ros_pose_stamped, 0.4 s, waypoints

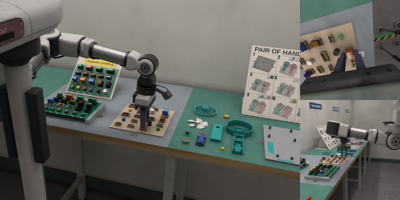R 615 -301 838, 0 1 -100, -100 4 0, 25. Camera -449 -550 1427, 89 19 -41, 23 -97 5
pose: {position: {x: 0.6151, y: -0.3012, z: 0.8377}, orientation: {x: -0.691, y: 0.722, z: 0.003, w: 0.004}}
gripper: {position: 0.0246}

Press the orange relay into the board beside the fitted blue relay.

pose: {position: {x: 0.6148, y: -0.3005, z: 0.8345}, orientation: {x: -0.692, y: 0.722, z: 0.003, w: 0.004}}
gripper: {position: 0.0000}
